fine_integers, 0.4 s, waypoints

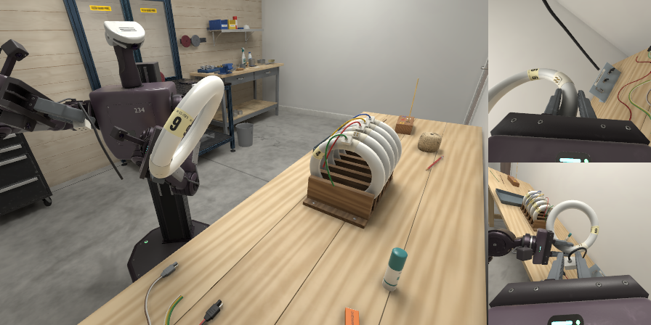R 611 94 353, 14 94 -31, 81 8 59, 21. L 653 224 264, 95 30 13, 26 -44 -86, 31. Camera 1056 348 467, -89 6 -45, 9 100 -5
61120,9353,35284,-11234,-19382,-15086,2141,65306,22440,26404,-15032,5908,-14287,3126

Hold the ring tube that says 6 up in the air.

62431,13436,36389,-9685,-20384,-15442,20,62529,18415,27780,-15010,7788,-14187,0
